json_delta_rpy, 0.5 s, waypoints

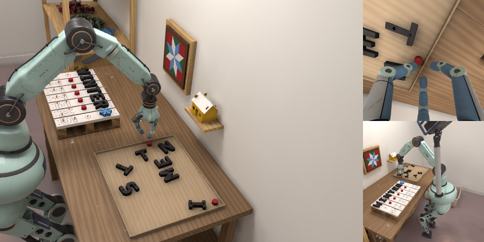R 500 -73 71, -1 1 -100, 10 99 1, 32, tips 0 -24 147, 21 12 146, -21 12 147. Base. Camera -41 -1250 1077, 42 70 -58, 88 -46 9

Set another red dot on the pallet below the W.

{"arm": {"position": {"x": 5.7, "y": -13.9, "z": -20.7}, "rotation": {"roll": -0.4, "pitch": -0.4, "yaw": 0.3}, "thumb": {"thumb_x": 0.0, "thumb_y": 0.8, "thumb_z": -0.1}, "index": {"index_x": 0.7, "index_y": 0.4, "index_z": 0.0}, "middle": {"middle_x": -0.2, "middle_y": 0.0, "middle_z": 0.0}}, "base": {"forward": -0.1, "left": -0.3, "turn_left": 0.0}}
